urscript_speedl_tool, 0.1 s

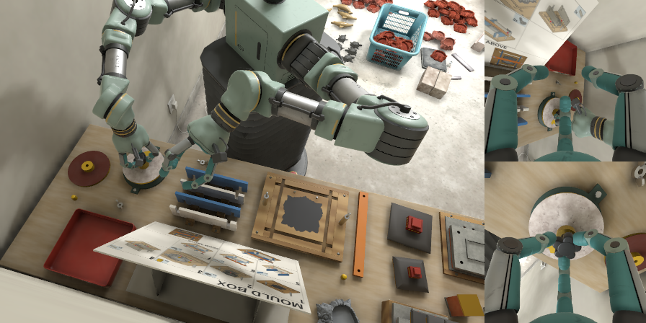R -283 784 462, 0 100 0, -100 0 7, 27, tips 0 -22 145, 18 9 144, -20 10 145. L -130 588 311, -66 57 -48, -46 -82 -34, 52, tips 0 34 146, 29 -17 147, -29 -17 147. Base. Camera 856, 2 86 50, 100 -3 0

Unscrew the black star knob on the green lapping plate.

speedl(in_tool([0.001, 0.004, 0.000, 0.01, 0.00, -2.15]), a=5) # right
rq_move(232) # right
set_thumb([0.000, 0.000, 0.000]) # right
set_index([0.000, 0.000, 0.000]) # right
set_middle([0.000, 0.000, 0.000]) # right
speedl(in_tool([0.000, 0.000, 0.000, 0.00, 0.00, 0.00]), a=5) # left
rq_move(162) # left
set_thumb([0.000, 0.000, 0.000]) # left
set_index([0.000, 0.000, 0.000]) # left
set_middle([0.000, 0.000, 0.000]) # left
set_base([0.000, 0.000, 0.00])
